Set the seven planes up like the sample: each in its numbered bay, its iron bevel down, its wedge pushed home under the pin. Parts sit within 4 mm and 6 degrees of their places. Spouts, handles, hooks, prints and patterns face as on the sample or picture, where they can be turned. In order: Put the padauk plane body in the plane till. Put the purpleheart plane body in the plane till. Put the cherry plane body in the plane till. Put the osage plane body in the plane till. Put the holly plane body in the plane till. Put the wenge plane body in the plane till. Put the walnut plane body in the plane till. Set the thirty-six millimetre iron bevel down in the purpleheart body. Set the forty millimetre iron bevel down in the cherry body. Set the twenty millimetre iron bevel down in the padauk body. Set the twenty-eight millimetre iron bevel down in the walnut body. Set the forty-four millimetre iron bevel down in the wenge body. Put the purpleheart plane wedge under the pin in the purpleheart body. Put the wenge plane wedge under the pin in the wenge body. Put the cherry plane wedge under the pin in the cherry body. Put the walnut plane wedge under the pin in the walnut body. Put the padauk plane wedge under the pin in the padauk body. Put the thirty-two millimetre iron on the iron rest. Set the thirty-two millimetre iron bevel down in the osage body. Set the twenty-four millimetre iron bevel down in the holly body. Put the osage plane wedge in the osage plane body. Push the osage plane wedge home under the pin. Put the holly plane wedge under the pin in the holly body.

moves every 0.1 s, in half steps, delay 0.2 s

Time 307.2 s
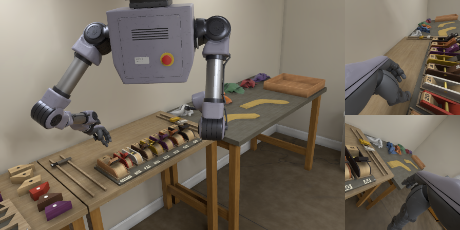C522 R537668613513599506543489590096t515488623i526605624m505606625r484606622l460602603e526619505 L395685615538593500502499400033t515477624i523429625m505429625r489460566l473462559e371599519

L405510479496464517500
L405512479496464517500
L403512480496464517500
L402514479494464517500
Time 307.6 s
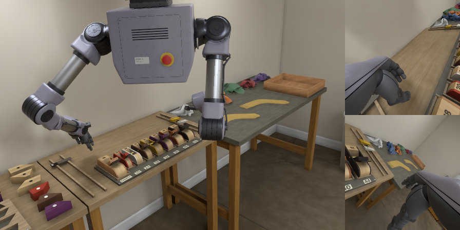C522 R537668613513599506543489590096t515488623i526605624m505606625r484606622l460602603e526619505 L375686611527596506525499403033t515477624i523429625m505429625r489460566l473462559e367595517

L400512480492464515500
L400512480492464515500
L405512482492464515500
L406512483491466514500
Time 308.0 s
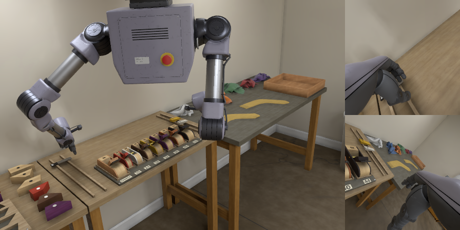C522 R537668613513599506543489590096t515488623i526605624m505606625r484606622l460602603e526619505 L351689606513599507552499415033t515477624i523429625m505429625r489460566l473462559e362590519

L410510485491468511500
L428510487493474510500
L451508491494480508500
L476504495
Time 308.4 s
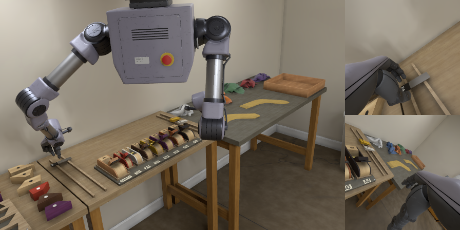C522 R537668613514599506543489590096t515488623i526605624m505606625r484606622l460602603e526619505 L332691603503600503570500428033t515477624i523429625m505429625r489460566l473462559e361590523

hold
hold
L500502500
hold
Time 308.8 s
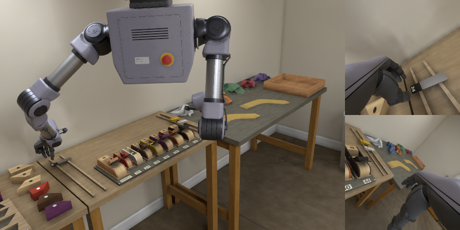C522 R537668613514599506543489590096t515488623i526605624m505606625r484606622l460602603e525619505 L325692601500600500576500435033t515477624i523429625m505429625r489460566l473462559e361591524

L500504500
L499520501499500499500
L499540501
L501544501
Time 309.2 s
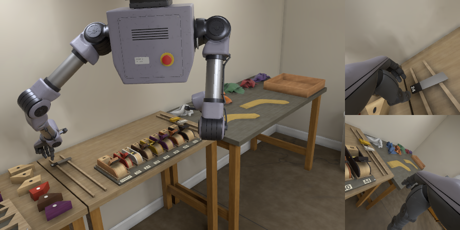C522 R537668613514599506543489590096t515488623i526605624m505606625r484606622l460602603e525619505 L325692601500600500576501435033t515477624i523429625m505429625r489460566l473462559e361592525

L503540500
L500532500499500501500
L499526499t500499500i500502500m500502500
L500516500t500495500i500505500m500505500
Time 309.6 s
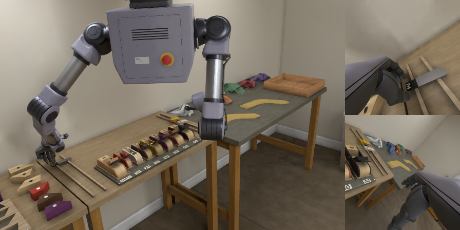C522 R537668613514599506543489590096t515488623i526605624m505606625r484606622l460602603e525619505 L325701601501600500576499435033t515477624i523429625m505429625r489460566l473462559e368601528

Lm500505500
Lt500496500i500505500m500505500
Lt500499500i500501500m500501500
Lt501490497i500506498m500505498r500500499l500500499
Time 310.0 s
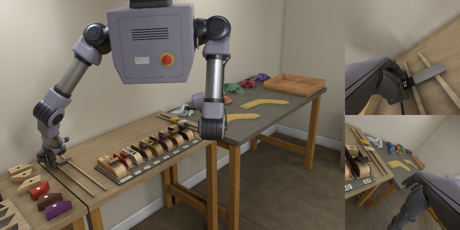C522 R537668613514599506543489590096t515488623i526605624m505606625r484606622l460602603e525619505 L325705601500600499576499435025t515474624i522433625m505433625r489460566l473462559e371604530

L499500499t502478493i499511497m500511496r500500497l500500497
L493500495t503472489i499515495m500513494
L489500491t503476491m500509496r500500497
L486500488t504482494i499515495m500503499r500500497l500500498
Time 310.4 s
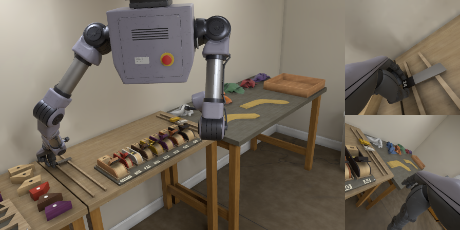C522 R537668613514599506543489590096t515488623i526605624m505606625r484606622l460602603e525619505 L325705601500600499576499435016t515469623i522435625m505440623r489460565l473462558e370604530

L486500488t504489497i499514496m500497502l500500498
L490500493t503493498i499511497m500495503r500500497l500500498
L495500494t502496499i499509498m500494503l500499498
Lt502498500i499508498m500495502r500499497l500499498
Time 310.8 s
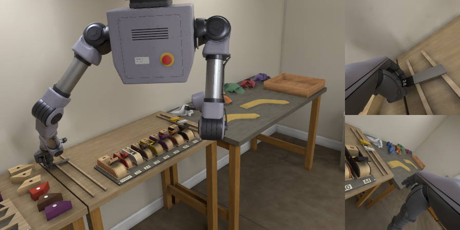C522 R537668613514599506543489590096t515488623i526605624m505606625r484606622l460602603e526619505 L323705599500600499576499435011t514466623i522433626m505447621r489460561l473462555e369603529

Lt501499500i499505499m500498501
L499500499500504500500i500501500m500501500r500500501l500501500
L497500500500506500500t500498499i500498500m500503499l500501501
L497500500500510500500i500498500m500502499
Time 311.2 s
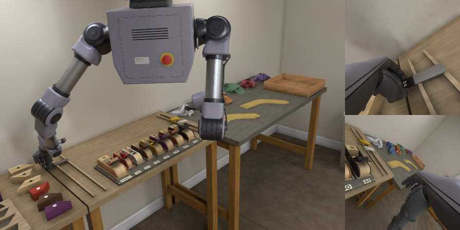C522 R537668613514599506543489590096t515488623i526605624m505606625r484606622l460602603e525619505 L322705598500600499576499434017t515469624i522435626m505440624r488459557l473461553e369603529

L499500501500512500500t500499499i500498500m500500499l500500501
L499500499500512500500t500500499m500498500
L499500499500512500500t500503500i500497500m500496500
L500500500500510500500t500507501i501494500m500490501r500501502l500500502
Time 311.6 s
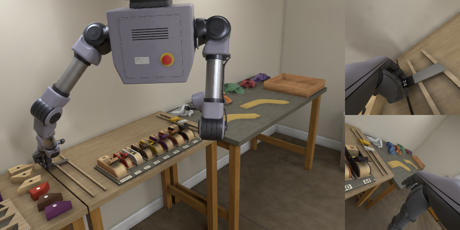C522 R537668613514599506543489590096t515488623i526605624m505606625r484606622l460602603e525619505 L321705598500600499571499430017t515469623i522432626m505443623r489459559l473462554e369602529

L501500504501508499500t500509501m500489501r500501504l500500503
L507500507t500507501i500498500m500491502r500500505l500500504
L511500509i500501499m500495501r500500504
L515500511l500500502
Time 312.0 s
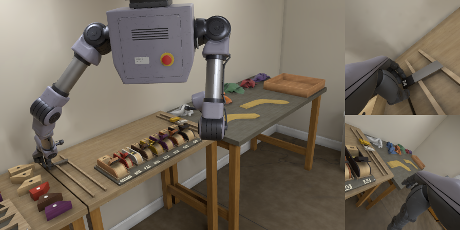C522 R537668613514599506543489590096t515488623i526605624m505606625r484606622l460602603e525619505 L322705599500600500565500424032t515476624i523426626m505432624r489460562l473462556e368602530

L515500511r500500502
hold
L504500502
hold
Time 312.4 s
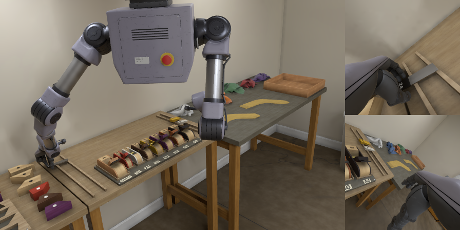C522 R537668613514599506543489590096t515488623i526605624m505606625r484606622l460602603e525619505 L324705601500600500565500424036t515478624i523427625m505428625r489460565l473462559e369603530

Lt500497500i500502500m500503500
Lt500495500i500503500m500504500
Li500503500m500504500
Lt500496500i500504500m500504500
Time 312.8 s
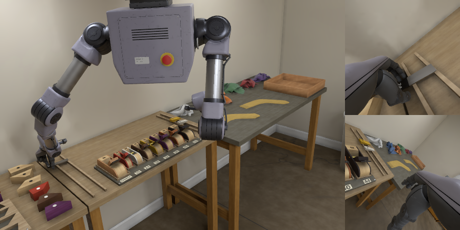C522 R537668613514599506543489590096t515488623i526605624m505606625r484606622l460602603e525619505 L325705601500600500565500424033t515477624i523428625m505430625r489460566l473462559e369603529

Lt500496500m500504500
Li500503500m500504500
Lt500496500i500503500m500505500
Lt500501500i500503500m500499500
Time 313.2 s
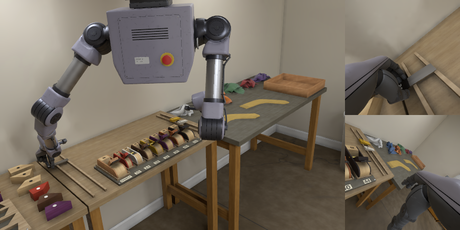C522 R537668613514599506543489590096t515488623i526605624m505606625r484606622l460602603e525619505 L325705601500600500565500424024t515472624i522432625m505434625r489460566l473462559e369603529

Li500503501
Li500504501
Lt500498500i500499500m500501500
Lt502478493i499509496m500510496r500500498l500500499
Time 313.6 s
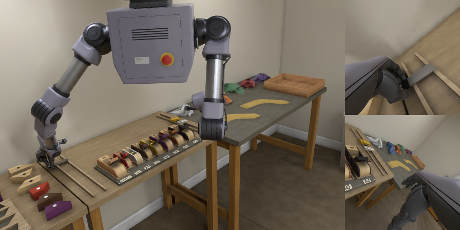C522 R537668613514599506543489590096t515488623i526605624m505606625r484606622l460602603e525619505 L325705601500600500565500424024t515473624i522435626m505434625r489460566l473462559e369603529

Lt505460482i499518492m500519491r500500497l500500497
Lt508451471i498526488m500525487r500500497
Li498526488r500500497
Li498527488m500525487r500500497l500500498
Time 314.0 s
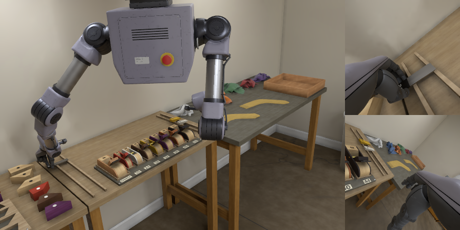C522 R537668613514599506543489590096t515488623i526605624m505606625r484606622l460602603e525619505 L325705601500600500565500424018t515469624i522436625m505436624r489460564l473462558e369603529

Lr500500497l500500498
Lr500500497l500500498
Lr500499497l500499498
L499490501499502501500
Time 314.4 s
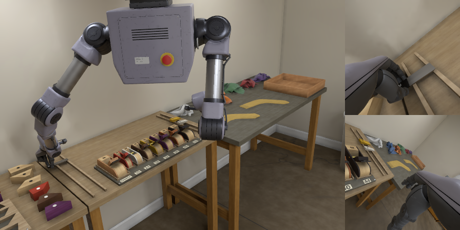C522 R537668613514599506543489590096t515488623i526605624m505606625r484606622l460602603e525619505 L325705601500600500565500424017t514468624i522436625m505436624r489460561l473462555e369603529

L499474501r500499498l500499498
L499460501494508505500
L500458503488518511500
L503458506485524514500r500499499l500499499
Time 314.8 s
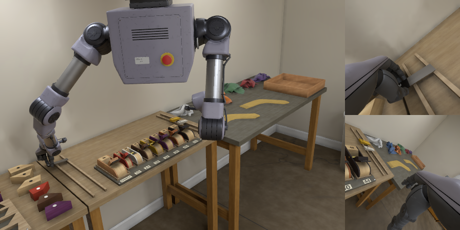C522 R537668613514599506543489590096t515488623i526605624m505606625r484606622l460602603e526619505 L325702601500600499564500423017t514468624i522436625m505436624r488459558l473461553e367600528

L503456506484526515500
L503454506484526518500
L503454506486526518500
L503456506486528518500
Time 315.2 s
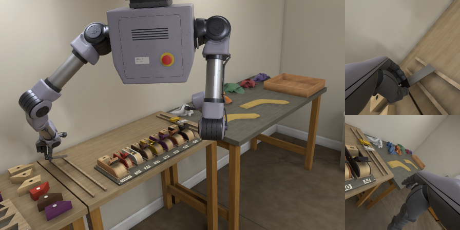C522 R537668613514599506543489590096t515488623i526605624m505606625r484606622l460602603e526619505 L325693602489599490551497414017t514468624i522436625m505436624r488458556l472460551e360592526

L501456504486528521500
L501456504488526519500
L503456503489526521500
L501458504491526519500
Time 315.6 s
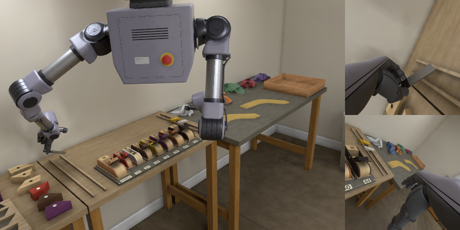C522 R537668613513599506543489590096t515488623i526605624m505606625r484606622l460602603e526619505 L324683602471594484533494406017t514468624i522436625m505436624r488458556l472460551e353582526

L501458504492526521500
L501464504493524520500
L503474503495518513500
L500486503498510507500
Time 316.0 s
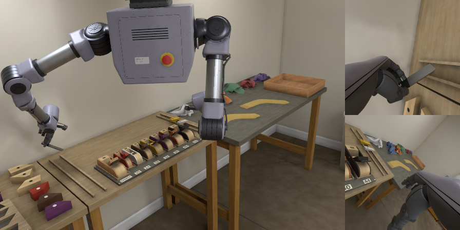C522 R537668613513599506543489590096t515488623i526605624m505606625r484606622l460602603e526619505 L324672603451586485513490401017t514468624i522436625m505436624r488458556l472460551e344565533

L500494503
hold
hold
hold
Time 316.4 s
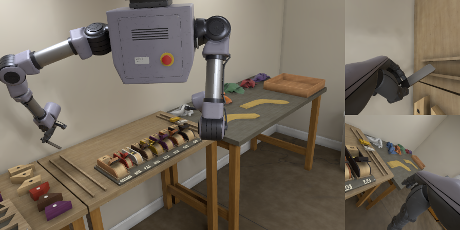C522 R537668613514599506543489590096t515488623i526605624m505606625r484606622l460602603e526619505 L324669604446583488507490401017t514468624i522436625m505436624r488458556l472460551e342562536

B501499501
B504496502
B508491504
B512487506
B516483509
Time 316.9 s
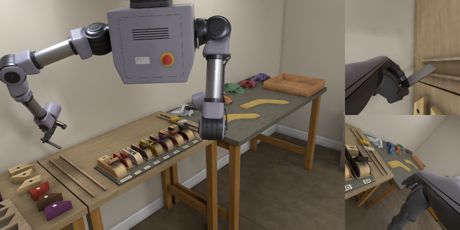C522 R537668613513599506542489590096t515488623i526605624m505606625r484606622l460602603e526619506 L325669604446583487507489401017t514468624i522436625m505436624r488458556l472460551e343562537

B520478511
B525474513
B528470515
B531468516
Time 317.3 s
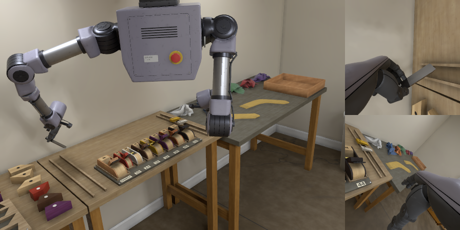C522 R545668622513599506540489591096t515488623i526605624m505606625r484606622l460602603e539619516 L332669606447583486510490401017t514468624i522436625m505436624r488458556l472460551e355562540

B534464518
B537461520
L500500500499500501500 B540458521
B543455523
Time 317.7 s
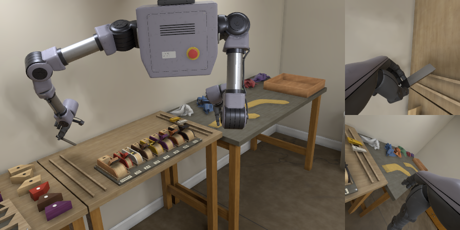C522 R556668638513599507535489593096t515488623i526605624m505606625r484606622l460602603e557619533 L345669612447583483515490402017t514468624i522436625m505436624r488458556l472460551e371562547

B544454523
B547452525
B549450525
B548450525
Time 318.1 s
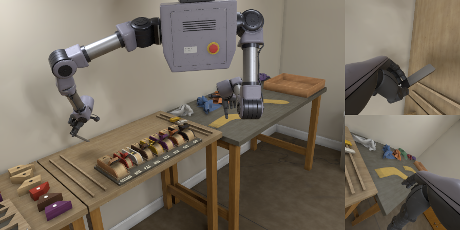C522 R571668660513599508528489595096t515488623i526605624m505606625r484606622l460602603e579619556 L362669618448583479522489403017t514468624i522436625m505436624r488458556l472460551e394562556

B549449526
B550448527
B550448526
B550448526
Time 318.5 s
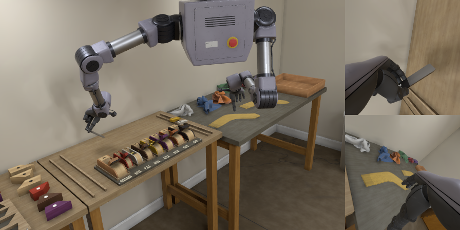C522 R583668683512599508521489597096t515488623i526605624m505606625r484606622l460602603e596619576 L378669627450583475529489405017t514468624i522436625m505436624r488458556l472460551e411562565

B550449526
B548450526
B546452525
B544454524
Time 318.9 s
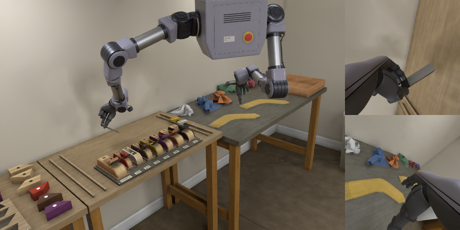C522 R596668712511599510513489598096t515488623i526605624m505606625r484606622l460602603e618619606 L396669639452583471537489408017t514468624i522436625m505436624r488458556l472460551e434562580

B543455523
B540458521
B538461519
B536463519
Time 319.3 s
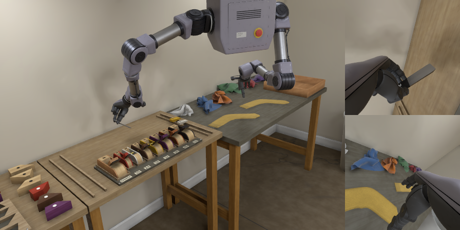C522 R607668741511599510505489599096t515488623i526605624m505606625r484606622l460602603e638619640 L413669652455583468544489411017t514468624i522436625m505436624r488458556l472460551e458562597

B532466517
B529469516
B524474513
B521478511
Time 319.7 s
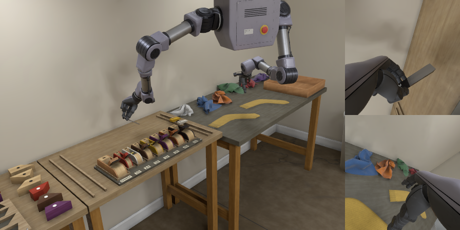C522 R612668761510599511500489599096t515488623i526605624m505606625r484606622l460602603e649619661 L424669661457583465549489414017t514468624i522436625m505436624r488458556l472460551e471562609

B517482509
B513486507
B509490505
B505494503
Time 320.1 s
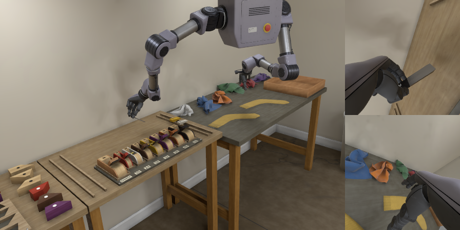C522 R615668772510599511497489599096t515488623i526605624m505606625r484606622l460602603e654619671 L430669667458583464552489415017t514468624i522436625m505436624r488458556l472460551e477562614

hold
hold
hold
hold
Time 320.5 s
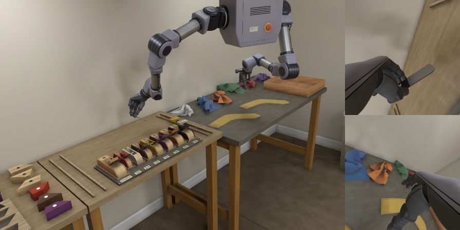C522 R616668775509599511496489599096t515488623i526605624m505606625r484606622l460602603e656619675 L432669668458583463553489416017t514468624i522436625m505436624r488458556l472460551e480562617

L493500490500492503500
L486500475503484506500
L479502459502476509500
L473502446502470511500
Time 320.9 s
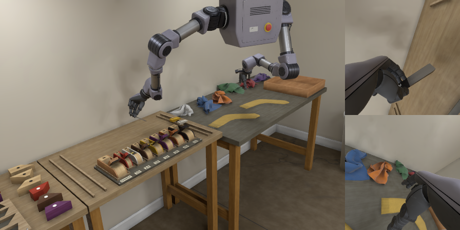C522 R616668775509599511496489599096t515488623i526605624m505606625r484606622l460602603e656619675 L431669667458583462555490417017t514468624i522436625m505436624r488458556l472460551e480563616

L476502441501468513500t509453471m500526486r500499499
L479500438502466514500
L483502440502466514500
L487504436501466513500
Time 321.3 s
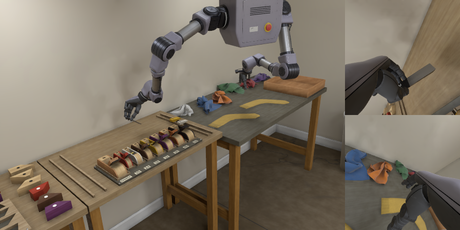C522 R616668775509599511496489599096t515488623i526605624m505606625r484606622l460602603e656619675 L426669656461580455571496430017t514468624i522436625m505436624r488457556l472460551e484566613

L493504436501466513500
L496504433499466514500
L500504432499466514500
L504504434500466511500
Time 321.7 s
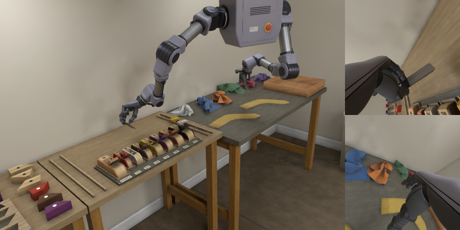C522 R616668775509599511496489599096t515488623i526605624m505606625r484606622l460602603e656619675 L423670642466577447587505451017t515468624i522436625m505436624r488457555l472460551e489571611

L510506434498466513500
L516508431497466514500
L523508433498466513500
L524508432498466513500
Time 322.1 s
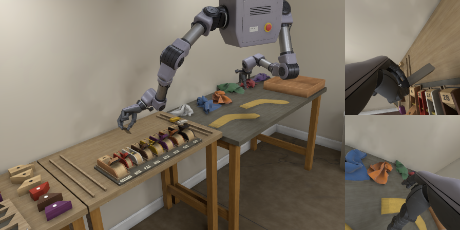C522 R616668775509599511496489599096t515488623i526605624m505606625r484606622l460602603e656619675 L425671625474573437596515478017t515468624i522436625m505436624r488457555l472460551e497578608

L530508435495466513500
L537510436495466513500
L541510438495468513500
L545510440494466511500
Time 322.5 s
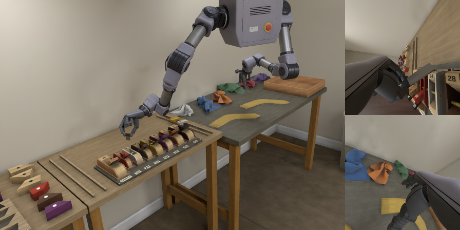C522 R616668775509599511496489599096t515488623i526605624m505606625r484606622l460602603e656619675 L430673611484570431597523501017t515468624i522436625m505436624r488457555l472460551e501582607

L549510444493468510500
L547508451493472510500
L538506462493478507500
L524504478496486504500
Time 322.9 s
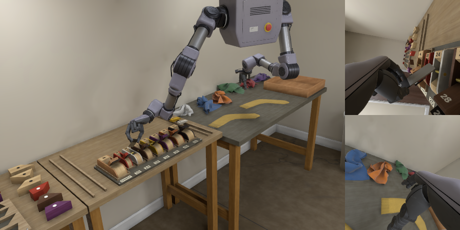C522 R616668775509599511496489599096t515488623i526605624m505606625r484606622l460602603e656619675 L440675598496567426592532523017t515468624i522436625m505436624r488457555l472460551e507587607

L510502491
L503500497499498501500
hold
hold
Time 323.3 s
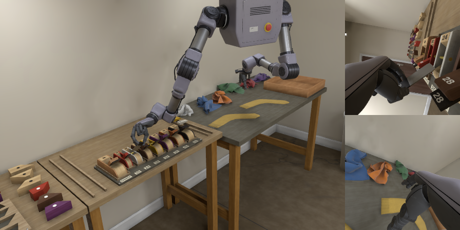C522 R616668775509599511496489599096t515488623i526605624m505606625r484606622l460602603e656619675 L447676592502564423587536532017t515468624i522436625m505436624r488457555l472460551e511590607

hold
hold
hold
L497498500
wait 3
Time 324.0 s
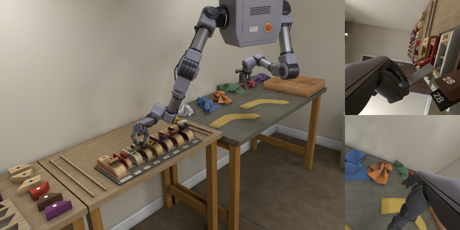C522 R616668775509599511496489599096t515488623i526605624m505606625r484606622l460602603e656619675 L447676592502564423587537532017t515468624i522436625m505436624r488457555l472460551e511590608

L495514507500500497500
L494526511499502496500
L498518513
L504506507501500499500
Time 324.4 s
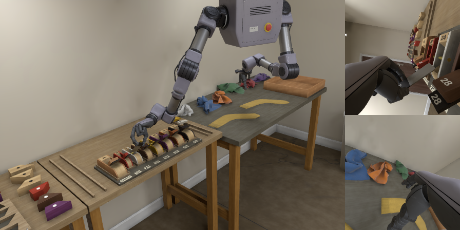C522 R616668775509599511496489599096t515488623i526605624m505606625r484606622l460602603e656619675 L446679593503563423588535532017t515468624i522436625m505436624r488457555l472460551e511594610

L497506506509490492500
L490512504515478484500
L483516505518474481500
L481518506518474481500
